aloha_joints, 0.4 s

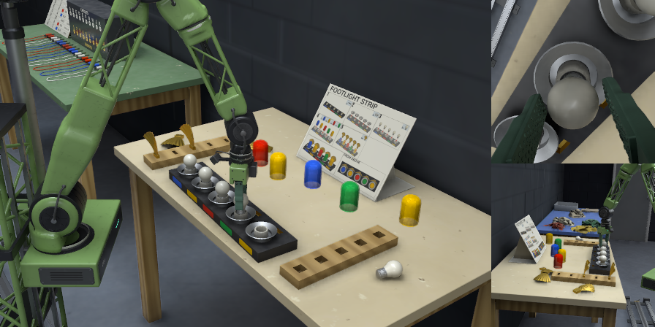R joints -6 21 136 0 23 -165, 571 55 86, 0 0 -100, 15 99 0, 57. Torso joints 547. Base. Camera 580 -1455 959, 0 90 -44, 100 0 0
[-0.110, 0.369, 2.372, -0.008, 0.402, -2.874, 0.55, 0.547, 0.000, 0.000, 0.000]

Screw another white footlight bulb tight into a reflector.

[-0.109, 0.370, 2.376, -0.004, 0.397, -2.851, 0.40, 0.547, 0.000, 0.000, 0.000]
